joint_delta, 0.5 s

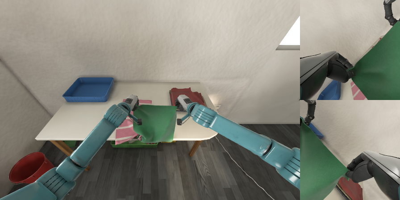R joints 43 40 -58 107 4 -53 59, 563 -160 251, 43 8 -90, 88 16 44, 0, tips 15 47 121, 21 55 126, 6 54 124. L joints 27 13 -35 103 -5 -60 33, 563 82 251, 43 -8 -90, -89 16 -44, 0, tips 17 -45 122, 22 -55 126, 6 -52 124. Torso joints 448. Base. Head 0 42. Camera 113 0 711, 74 0 -67, 0 -100 0

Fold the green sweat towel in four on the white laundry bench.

R538476493425551527465500t506529482i498475486m499490494 L563504469420533520525500t503469482i496526486m500510495 B500500500
